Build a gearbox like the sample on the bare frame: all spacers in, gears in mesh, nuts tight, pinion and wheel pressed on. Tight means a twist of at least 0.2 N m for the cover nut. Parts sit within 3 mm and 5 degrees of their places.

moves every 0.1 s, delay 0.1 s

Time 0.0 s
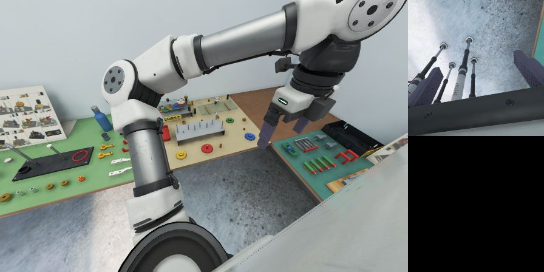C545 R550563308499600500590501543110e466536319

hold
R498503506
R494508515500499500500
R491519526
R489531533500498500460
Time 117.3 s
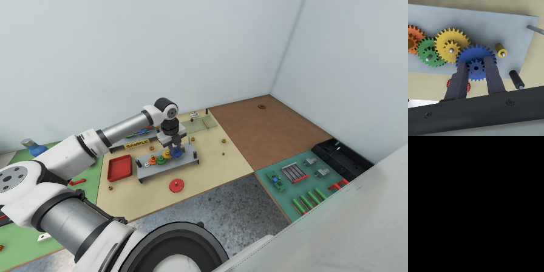C545 R471629351500600499577500563025e413571282

R500505500
R500505500
hold
hold
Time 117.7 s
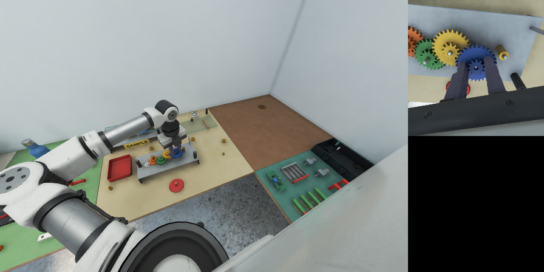C545 R471631351500600499577500563025e413572282

hold
R500500500500500500514
R500500500500500500510
hold
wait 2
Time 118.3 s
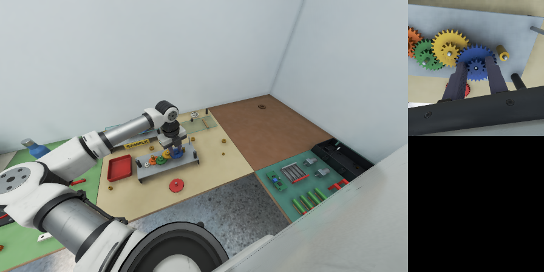C545 R471632351500600499577500563030e413572282

hold
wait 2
R500489498
R501480494
R502484480
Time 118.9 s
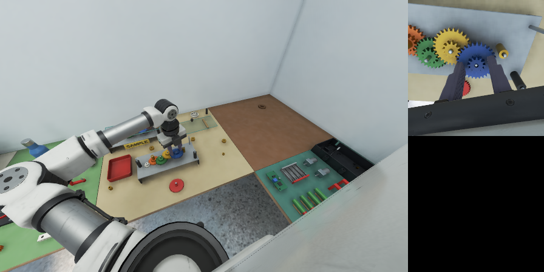C545 R471629350500600500577500563035e413571281

R502494465500500500495
R503504456
R503510454
R503514455
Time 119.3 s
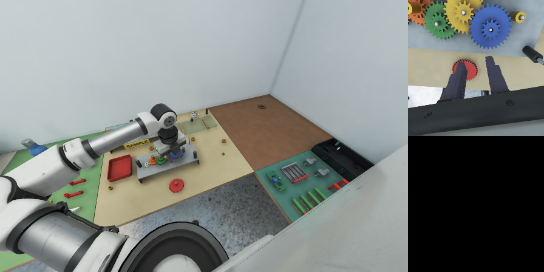C545 R472627335500600500577500563030e410569272

R502517459
R502521471
R501524483
R500521492499500500500
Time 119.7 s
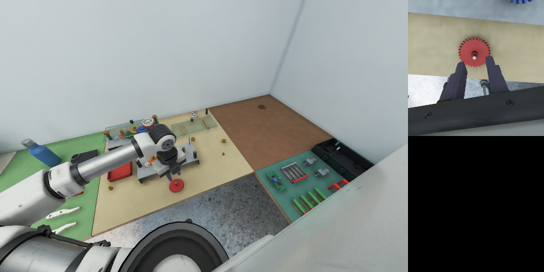C545 R473635320501600500577500563030e406572259

R500516498
R500508500
R500503500
hold
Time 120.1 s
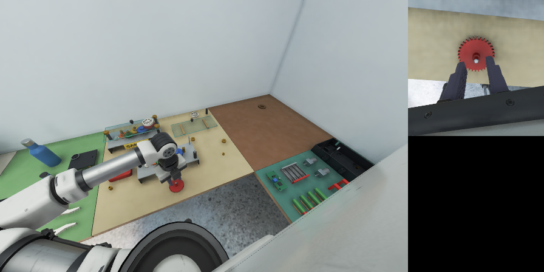C545 R473641319501600499577500563030e406575258

hold
R500505500
R500510500
R500516500
R501519500
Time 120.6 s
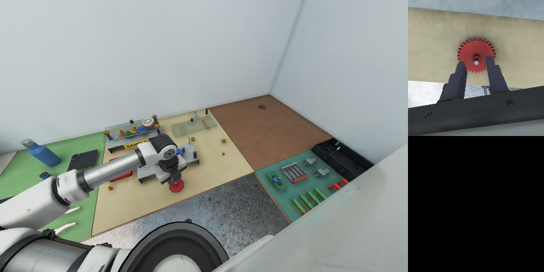C545 R473643319501600499577500563030e406576259

R500514500
R500507500
hold
hold
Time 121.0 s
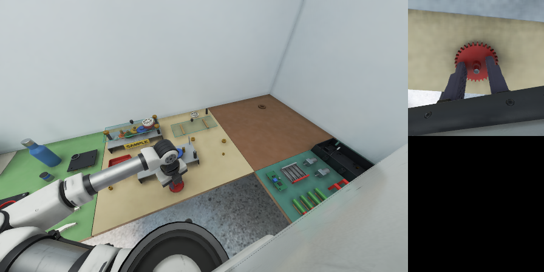C545 R473649319501600499577500563030e406579259

R500500500500500500470
hold
hold
hold
hold
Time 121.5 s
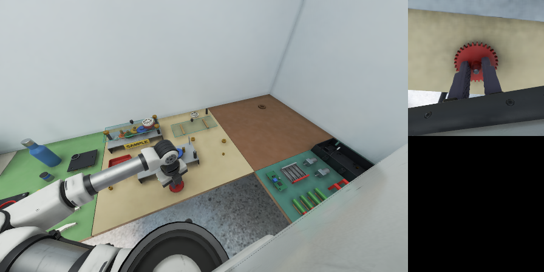C545 R473649319501600499577500563013e406579259

hold
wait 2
R500487501
R500473503e500490500
R501461509500499500500e501485505
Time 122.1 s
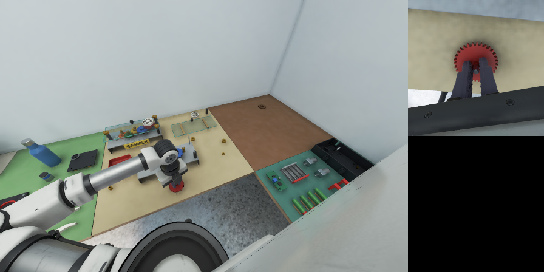C545 R473648319501600499577500563012e406578259

R503457517
R505460528500499500500
R506466538500499500500
R506474545500499500500
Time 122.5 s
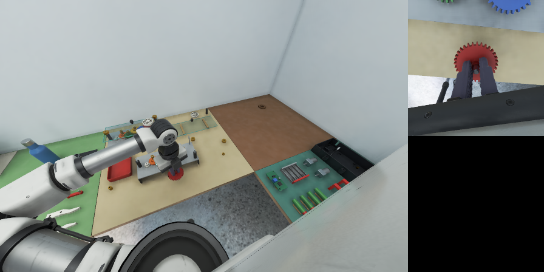C545 R474630326500600499577500564012e408570265

R507480549500499500500
R507484550
R506488547501499500500
R505501538501498500500
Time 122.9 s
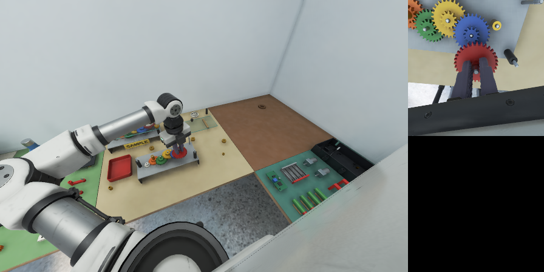C545 R477621344501600498576500565012e414565282

R504513527
R502519514
R500517504
R499510500
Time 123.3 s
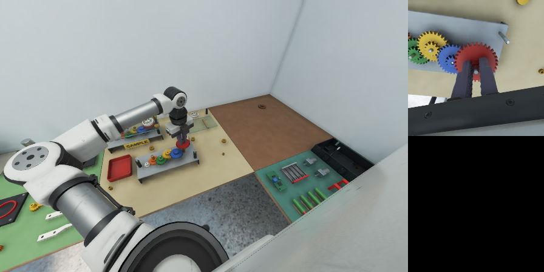C545 R479623358501600499574500567012e419567291

hold
hold
hold
R500501499
R500503499
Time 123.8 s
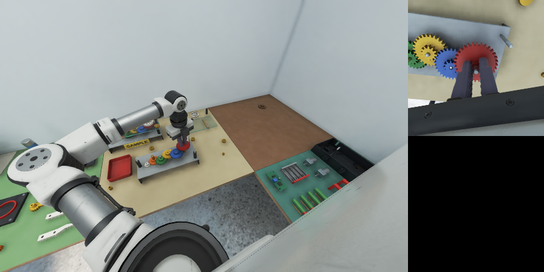C545 R479626359501600499574500567012e418568291

R499504499
R499504500
R500504500
R501504500
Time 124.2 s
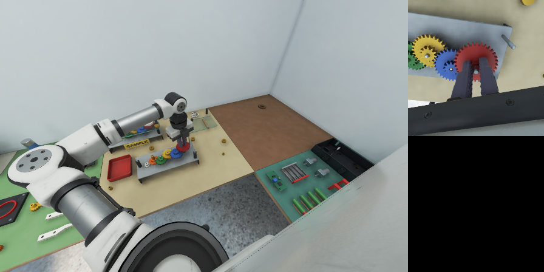C545 R479628358501600499574500567012e418569291

R500504500
R500504500
hold
R500501500
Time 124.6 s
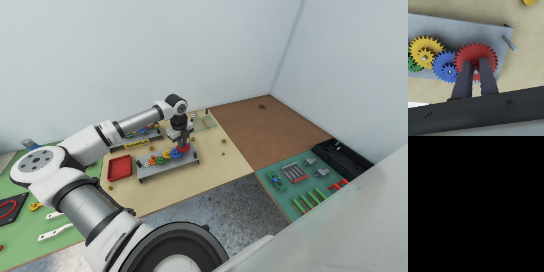C545 R479630358501600499574500567012e418570291

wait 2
R500500500500499501514
R500500500500499501510
R500501500500500500500
hold
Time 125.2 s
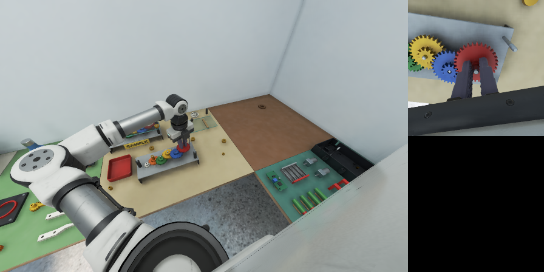C545 R479630358500600499574501567013e418570292

R500500500
hold
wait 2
R500487500
R498473498
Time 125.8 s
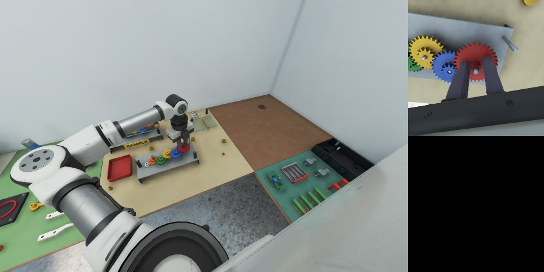C545 R479630358500600499574500567022e418570291

R486467492500501500500
R473470485500502500508
R462483479
R455497475500502500500
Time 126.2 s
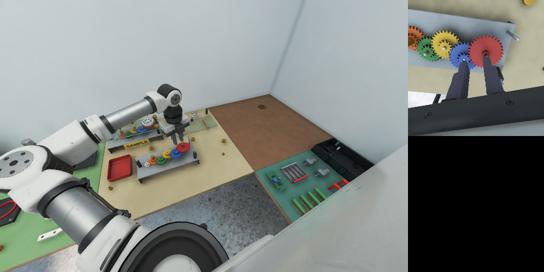C545 R473618355500600500575500566022e416564285

R452504473499502500500
R452506473499502500500
R453506474500502500500
R453505474500502500500
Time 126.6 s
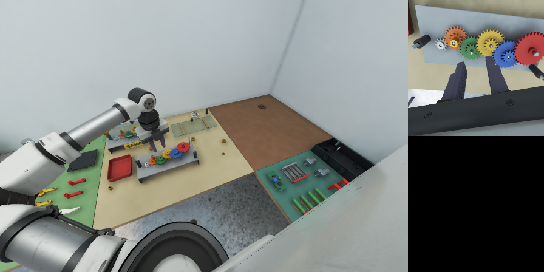C545 R453618344501600499577500564030e408566266

R452505474
R452505474499502500500
R452505474
R453506473500502501500
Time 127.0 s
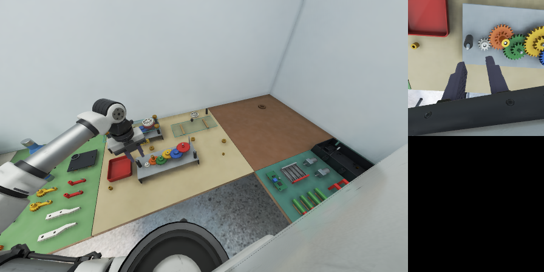C545 R433620333501600500579499562030e406570247

R453509473500502501500e502511467
R454514474500502500500
R459523478500502500500
R466531481
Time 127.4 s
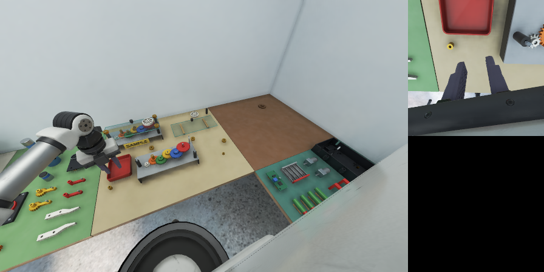C545 R412623322501600500581499559030e406574232

R477536487499502501500
R488536494
R495529498
R499520499
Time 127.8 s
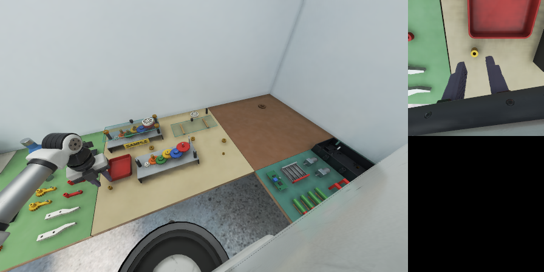C545 R402638316501600499582500557030e407581227

R500510500
hold
R500500500
hold
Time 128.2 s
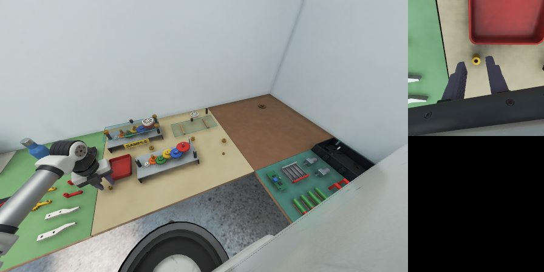C545 R402643316501600499582500557030e407583226

R500501500
R500505500
R500510500
R500513500
R500513500
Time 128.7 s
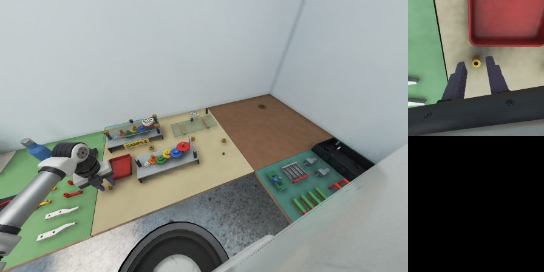C545 R402646316501600499582500557030e407584226

R500509500
R500505500
R500502500
hold
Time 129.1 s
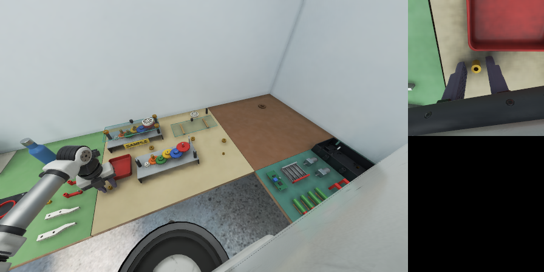C545 R402649316501600499582500557030e407586226

R500500500500500500470
hold
hold
hold
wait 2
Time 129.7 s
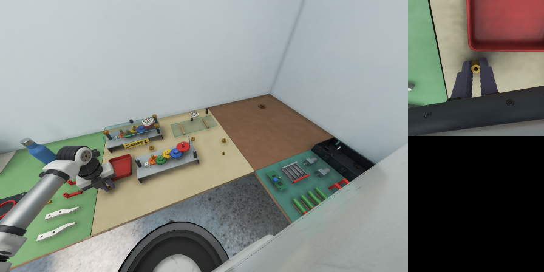C545 R402649316501600499582500557013e407586226

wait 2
R500487501
R502472501
R506459503e499482501
R511453505500499500500
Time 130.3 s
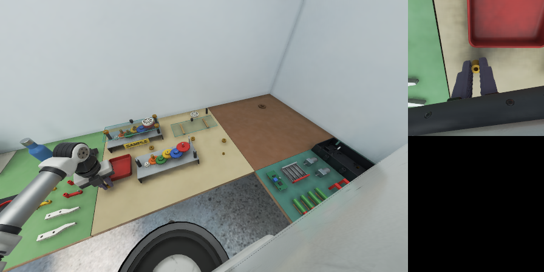C545 R402644316500600499582500557012e407583226

R518453510500498500500
R527458515500498499500
R535467519500498499500
R541477522
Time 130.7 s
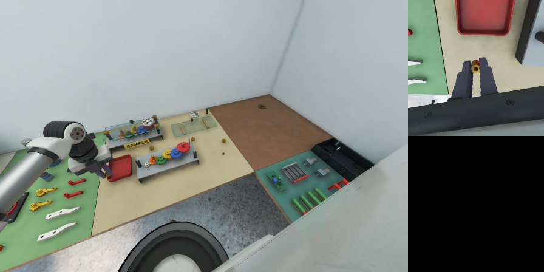C545 R409625320500600500581500559012e407575231

R545487524500499500500
R546493525500498500500
R547497526
R547499526500498499500
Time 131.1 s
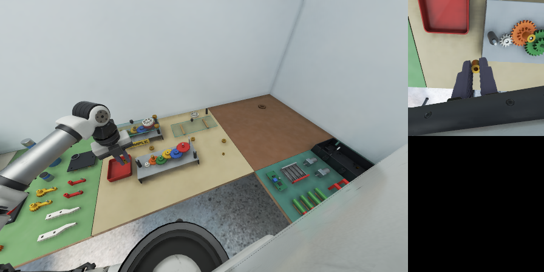C545 R428618330500600499579501561012e406569243

R547501525
R544503524501498500500
R534512519
R523521512500499500500
